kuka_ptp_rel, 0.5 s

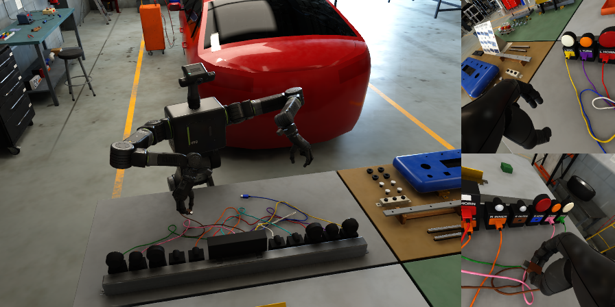R joints 108 39 -109 122 -113 102 -36, 437 -198 131, 13 5 -99, 49 -87 2, 12, tips 15 33 123, 23 61 125, 7 61 125, -10 43 56, -22 41 51. L joints 133 74 -119 121 -112 83 -91, 441 368 216, 8 -11 -99, -77 -64 1, 44, tips 16 -17 124, 24 -76 125, 6 -76 125, -10 -40 66, -22 -39 60. Torso joints 304. Base. Camera 1603 -457 1191, -78 31 -55, 40 92 -3

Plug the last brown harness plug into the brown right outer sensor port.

R: PTP_REL {A1 1.63, A2 -4.53, A3 -8.16, A4 -21.11, A5 11.40, A6 -0.15, A7 10.82}
R: GRIP(0.0)
L: PTP_REL {A1 0.21, A2 -0.03, A3 0.15, A4 -0.05, A5 0.21, A6 0.19, A7 -0.13}
L: GRIP(44.0)
SET_torso({t1 -1.6})
